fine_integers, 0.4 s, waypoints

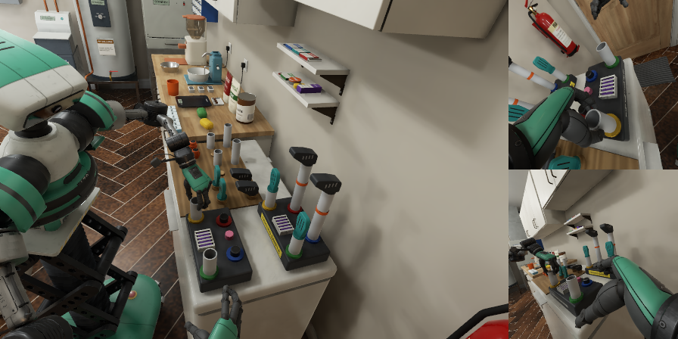R 516 -286 178, -35 82 -45, 71 55 45, 96, tips 15 -12 123, 21 106 124, 4 106 125, -13 107 122, -28 104 102. L 416 101 144, 0 2 -100, -77 64 1, 40, tips 14 -18 125, 23 -72 126, 6 -74 126, -10 -43 56, -22 -42 51. Base. Camera 551 -627 857, 6 80 -60, 99 2 12
51597,-28555,17789,-6975,-20897,-10195,9600,1496,-1208,12305,2110,10566,12424,397,10633,12532,-1253,10669,12162,-2812,10437,10222,41605,10096,14372,-13272,28355,186,4022,1437,-1752,12467,2326,-7186,12570,642,-7363,12562,-1040,-4314,5579,-2187,-4159,5090,0,0,0

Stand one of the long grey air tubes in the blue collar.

51583,-28558,17798,-6975,-20900,-10196,9600,1492,-1201,12307,2112,10562,12425,393,10631,12533,-1256,10666,12164,-2813,10435,10223,42153,12413,18673,-13478,28324,248,6337,1487,-783,12467,2335,-8615,12571,643,-8552,12563,-1026,-4092,6256,-2104,-3962,5583,7,-4,-2
